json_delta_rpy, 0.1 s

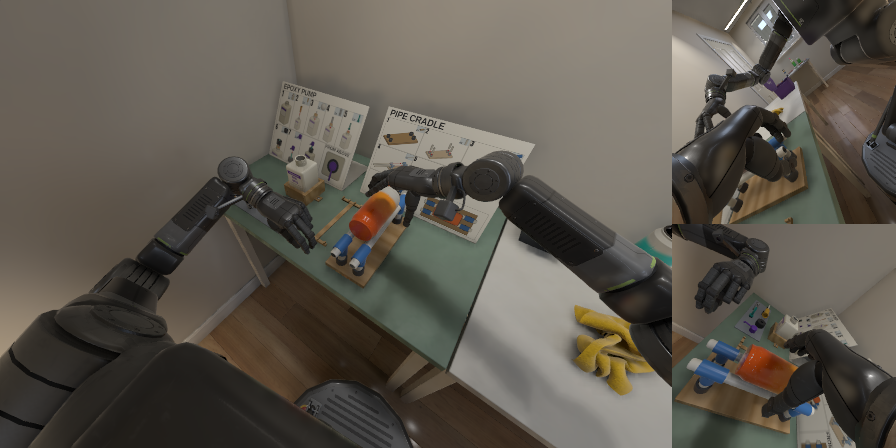R 498 107 201, 7 29 -95, 26 92 30, 96, tips 15 -9 124, 21 103 125, 4 102 125, -12 103 121, -27 99 105. L 350 264 140, -4 -50 -87, 17 85 -50, 32, tips 15 -23 124, 24 -71 125, 6 -71 126, -10 -40 66, -21 -39 59. Base. Head 26 46. Camera 88 37 592, 59 30 -75, 43 -90 -2

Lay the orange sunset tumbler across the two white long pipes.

{"right": {"position": {"x": -12.0, "y": -12.8, "z": -0.8}, "rotation": {"roll": 0.2, "pitch": 0.1, "yaw": -3.0}, "grip": 0.99}, "left": {"position": {"x": -0.3, "y": -0.2, "z": 0.2}}}
